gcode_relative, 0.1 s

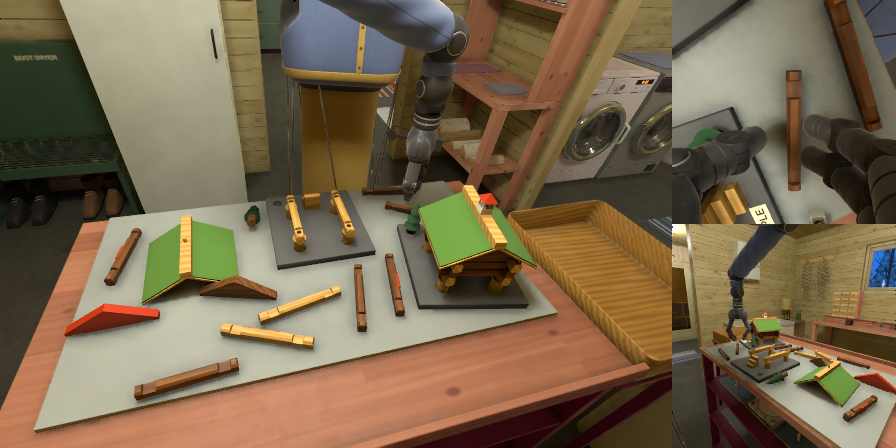R 537 198 105, -1 0 -100, -95 32 1, 30, tips 0 -27 177, 15 26 179, -15 25 178. Base. Camera 1296 -7 617, -76 1 -65, -2 100 5

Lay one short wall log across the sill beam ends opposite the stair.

G91 G1 X-1.7 Y5.2 Z-6.4 A-0.1 B0.0 C1.1 S29.7
